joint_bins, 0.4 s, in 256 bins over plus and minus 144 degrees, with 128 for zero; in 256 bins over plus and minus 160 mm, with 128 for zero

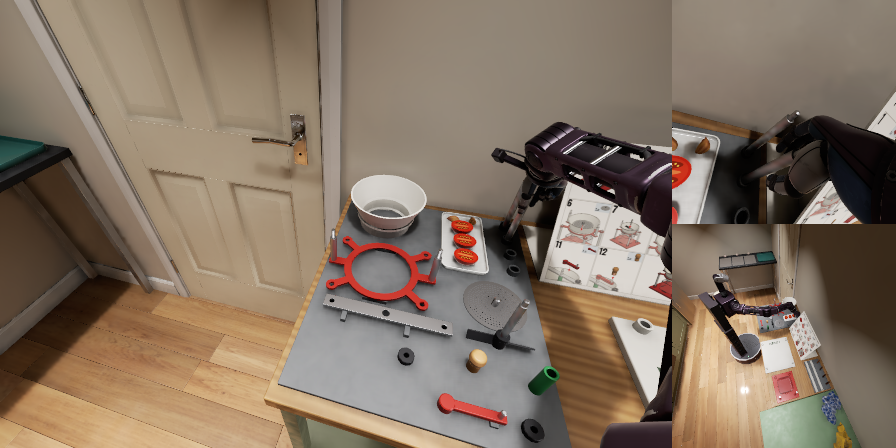R joints 105 62 -121 59 70 -61 67, 550 -556 123, 0 -1 -100, 50 -87 1, 28, tips 12 19 104, 20 60 105, 5 59 105, -8 34 56, -18 33 50. Torso joints 663. Base. Head -14 41. Camera 133 -24 532, 73 -18 -66, -24 -97 0

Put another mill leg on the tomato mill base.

128 128 128 128 128 128 128 74 128 133 128 128 125 128 129 125 128 128 128 128 128 128 128 128 128 128 128 128 128
